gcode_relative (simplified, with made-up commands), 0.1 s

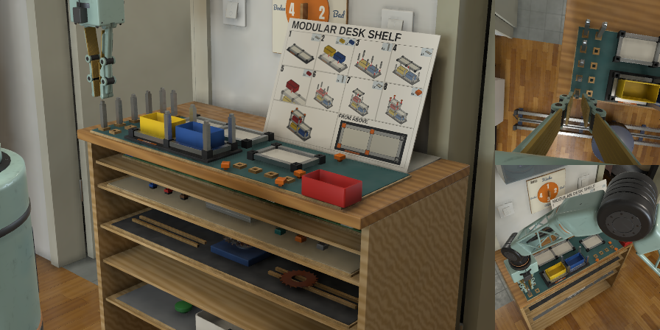R 698 517 118, 0 0 -100, 1 -100 0, 22. Camera -450 -1080 558, 69 65 -32, 69 -73 -1

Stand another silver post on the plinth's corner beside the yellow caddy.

G91 G1 X-0.1 Y-0.1 Z-7.1
